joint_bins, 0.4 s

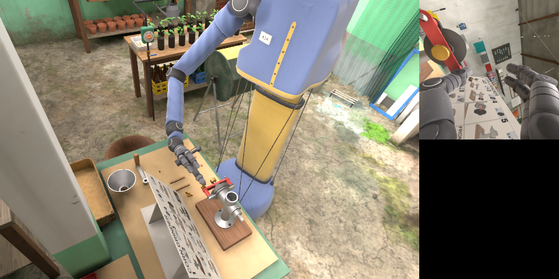R joints 22 32 -51 98 -3 27 61, 752 85 1103, 39 87 30, 23 -41 88, 71, tips 0 -48 177, 15 45 178, -15 45 178. Torso joints 919. Base. Camera 1257 466 1964, -57 -39 -72, -64 76 9

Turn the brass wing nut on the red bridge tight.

131 125 127 114 129 136 128 113 128 129 128 128 128 128 128 128 128 128 128 128 128
